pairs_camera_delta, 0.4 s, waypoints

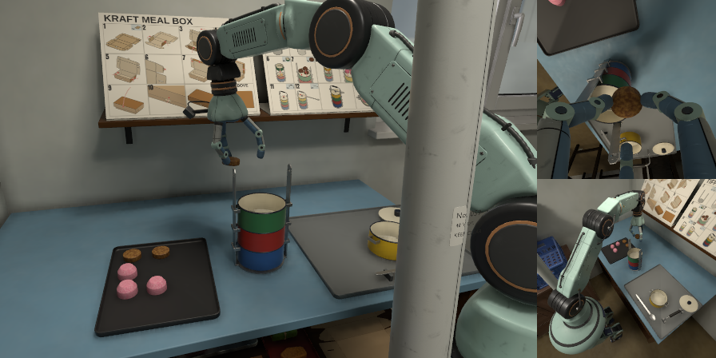R -87 -57 898, 9 93 35, 50 -35 79, 64, tips 0 -27 146, 25 13 148, -57 33 147. Base. Camera 545, 3 -93 -37

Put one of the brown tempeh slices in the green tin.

position x=+75 y=-28 z=-44 rotation rx=-0.9 ry=+11.6 rz=+3.0 grip=-15 thumb thumb_x=+0 thumb_y=+4 thumb_z=-1 index index_x=-5 index_y=-5 index_z=-2 middle middle_x=+0 middle_y=+0 middle_z=+0
